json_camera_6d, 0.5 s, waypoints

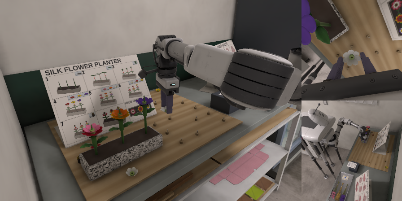R 59 24 729, 3 91 40, -28 -38 88, 46. Base. Camera 443, -4 -92 -40
{"arm": {"position": [0.059, 0.024, 0.729], "rotation": [-0.959, 0.143, -0.243, -0.280, -0.379, 0.882], "gripper": 0.046}, "base": [0.000, 0.000, 0.000]}

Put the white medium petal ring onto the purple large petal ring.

{"arm": {"position": [0.025, -0.059, 0.663], "rotation": [-0.959, 0.144, -0.243, -0.280, -0.377, 0.883], "gripper": 0.044}, "base": [0.000, 0.000, 0.000]}
